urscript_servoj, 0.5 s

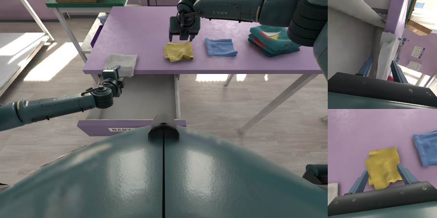R joints 99 11 -113 61 -102 53 59, 695 -78 911, 58 0 -82, 0 -100 0, 81. L joints 53 49 -86 106 -17 -58 6, 574 208 813, 94 1 -35, 35 -1 94, 50. Torso joints 334. Base. Head 0 57. Camera 99 0 1248, 54 0 -84, 0 -100 0
servoj([1.7225, 0.1981, -1.9762, 1.0566, -1.7830, 0.9334, 1.0219]) # right
rq_move(68) # right
servoj([0.9207, 0.8486, -1.5037, 1.8527, -0.2909, -1.0171, 0.1008]) # left
rq_move(140) # left
set_torso([0.334])
set_base([0.000, 0.000, 0.0000])
set_head([-0.0009, 0.9989])

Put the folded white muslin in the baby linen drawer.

servoj([0.9473, 0.8509, -1.4913, 1.8601, -0.2479, -1.0158, 0.0685]) # left
